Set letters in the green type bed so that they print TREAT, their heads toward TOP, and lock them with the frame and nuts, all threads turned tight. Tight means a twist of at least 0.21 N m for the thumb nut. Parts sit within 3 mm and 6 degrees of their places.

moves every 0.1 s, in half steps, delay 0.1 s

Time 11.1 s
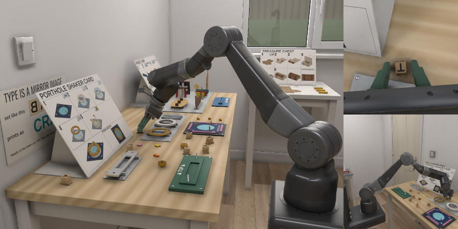C515 R464612590444583498497500600040e544514525

hold
hold
hold
R502492498
R502470496500494500500
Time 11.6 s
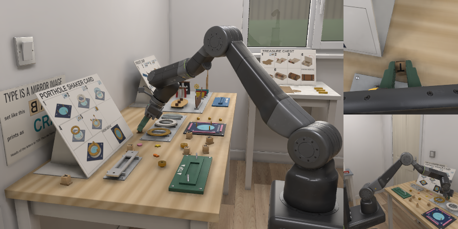C515 R464612590444583498497500600019e544514525

R505446488500484498500
R516434459500466496500
R528438427500448496500
R537456408502438496500
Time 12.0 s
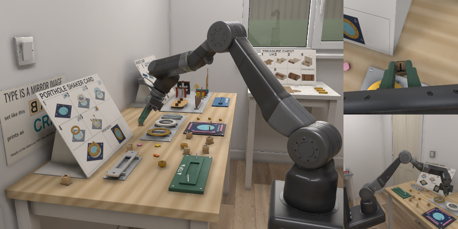C515 R466600584447584489479500598019e547511523

R541478400502434494500
R543492398502434494500
R543498402502434494500
R543500406502434494500
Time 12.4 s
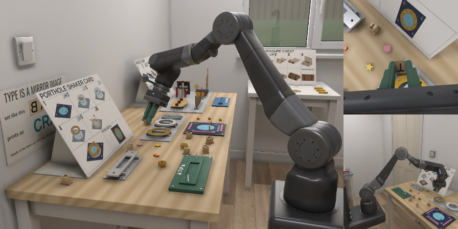C515 R475596563461586468436499576019e550504517

R543502408502434496500
R543500408504434496500
R542500412504434496500
R540500414504434498500
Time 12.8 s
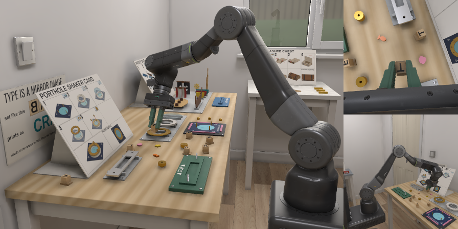C515 R484596544482588456407500537019e550500510

R540500416506434498500
R542500418506434498500
R542500420506434500500
R540500420504436500500
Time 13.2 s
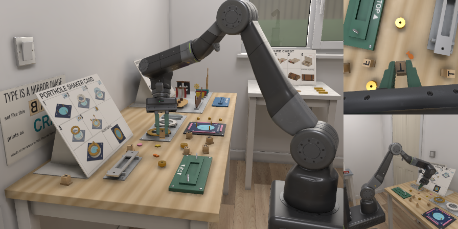C515 R493597526505590457401500487019e550496500

R540498418504436500500
R540498418504436502500
R540500418504436502500
R540500416504436502500
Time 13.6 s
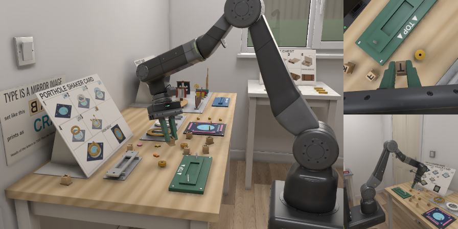C515 R502597508523592467419500442019e553491488

R540500414504436504500
R542500412504436504500
R540504412502440504500
R536512418500450504500
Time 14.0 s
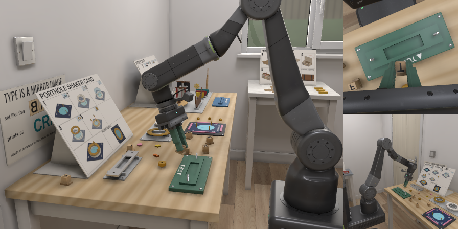C515 R510597489533593485456501410019e560486475

R531518432500462504500
R520528455500478502500
R511532477
R504522492
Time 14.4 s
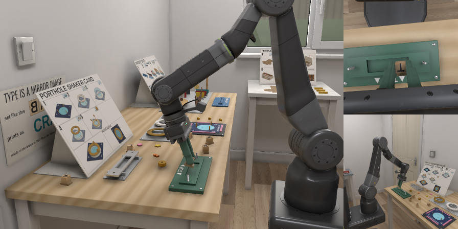C515 R516602477534594493479501402019e564484467

hold
hold
hold
R500500500
hold
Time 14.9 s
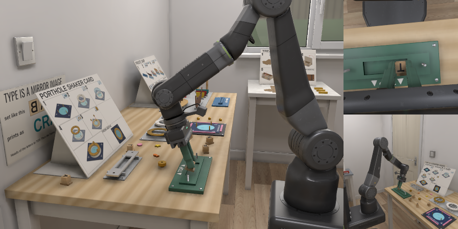C515 R516604476534594493478500402019e562485467

R502506496
R502512494498500498500
R502514496
R500512500
